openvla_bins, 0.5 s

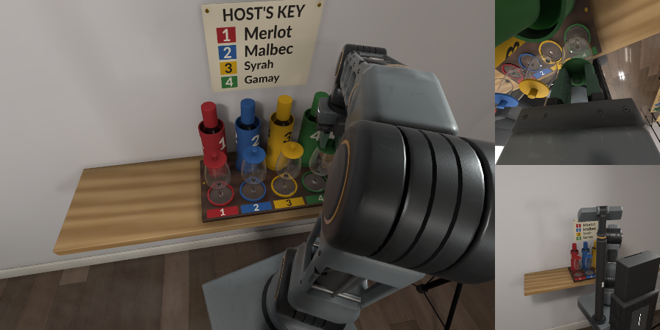R 204 -61 569, 0 63 77, 99 8 -7, 26. Base. Camera 592, 0 -64 -77

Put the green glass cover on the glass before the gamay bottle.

128 113 110 128 128 128 178 128 128 128
